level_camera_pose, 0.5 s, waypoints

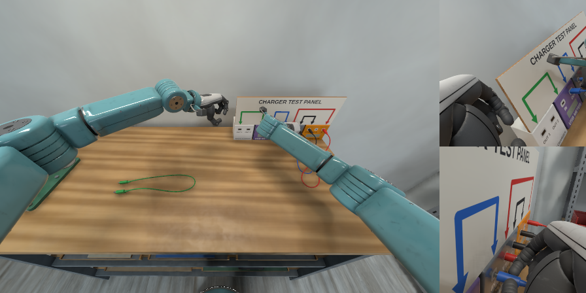R 296 414 535, 14 78 61, 98 -18 -1, 0, tips 17 36 106, 18 56 109, 7 45 63. L 12 303 482, 41 90 15, -50 36 -79, 11, tips 17 -28 107, 18 -65 108, 6 -44 74. Base. Head 0 43. Camera 472, 0 68 73, 100 0 0
R574603384514578561598482499000t500500500i500500500m500500500 L503576371541590515450536421011t500500500i500500500m500500500 B500500500 E500500

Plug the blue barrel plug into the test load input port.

R573603386514578561598483500001t505527480i507473477 Lm500501500 B500499500
